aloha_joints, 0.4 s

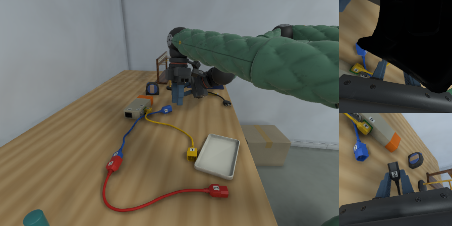R joints 93 30 -104 91 29 -67 29, 1014 -99 68, 85 -14 -50, 37 -52 77, 23. L joints 90 14 -87 60 80 -102 -98, 988 51 90, -2 21 -98, -61 77 18, 37. Torso joints 525. Camera 837 643 351, 26 -85 -46, -96 -29 -1
[1.575, 0.244, -1.511, 1.040, 1.398, -1.784, -1.706, 0.34, 1.616, 0.517, -1.808, 1.595, 0.506, -1.174, 0.503, 0.21, 0.525]

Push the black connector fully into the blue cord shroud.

[1.565, 0.098, -1.520, 0.782, 1.364, -1.740, -1.814, 0.34, 1.658, 0.483, -1.925, 1.655, 0.296, -1.305, 0.477, 0.00, 0.522]
